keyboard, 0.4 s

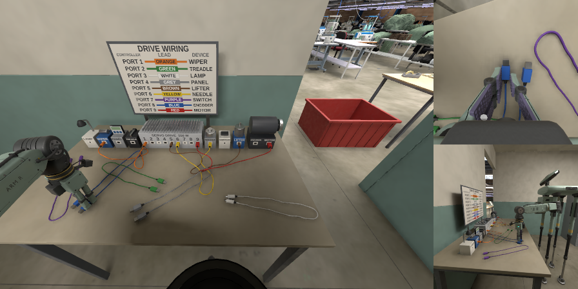R -480 520 298, -2 100 -5, -96 0 27, 15. Base. Head 0 40. Camera 544, 0 64 77, 100 0 0

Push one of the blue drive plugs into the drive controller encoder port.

> d20 r50 w14 i2 e5 l1 x15
